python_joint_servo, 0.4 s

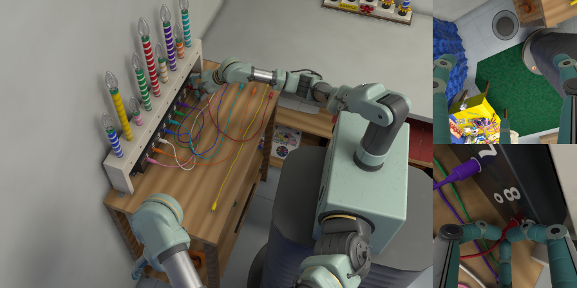R joints 28 47 -18 88 55 -74 103, 623 -474 31, 67 -12 -73, 22 -91 35, 9, tips 0 -14 132, 9 6 130, -11 7 132. L joints 137 58 -112 106 -107 128 -88, 402 331 362, 0 0 -100, 0 -100 0, 142, tips 0 82 147, 71 -41 147, -71 -41 147. Torso joints 327. Base. Camera 192 618 1303, 18 -55 -82, -96 -27 -3
right.servo_j([0.488, 0.812, -0.312, 1.537, 0.965, -1.289, 1.795])
right.gripper.move(0.009)
right.move_thumb(0.000, -0.014, 0.132)
right.move_index(0.009, 0.006, 0.130)
right.move_middle(-0.011, 0.007, 0.132)
left.servo_j([2.399, 1.006, -1.947, 1.857, -1.862, 2.227, -1.544])
left.gripper.move(0.142)
left.move_thumb(0.000, 0.082, 0.147)
left.move_index(0.071, -0.041, 0.147)
left.move_middle(-0.071, -0.041, 0.147)
torso.move(0.327)
base.move(0.000, 0.000, 0.000)

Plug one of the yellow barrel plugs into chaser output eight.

right.servo_j([0.469, 0.912, -0.376, 1.728, 0.970, -1.474, 1.765])
right.gripper.move(0.020)
right.move_thumb(0.000, -0.018, 0.133)
right.move_index(0.016, 0.009, 0.133)
right.move_middle(-0.016, 0.009, 0.132)
left.servo_j([2.401, 1.008, -1.946, 1.860, -1.862, 2.229, -1.543])
base.move(0.000, 0.000, -0.001)
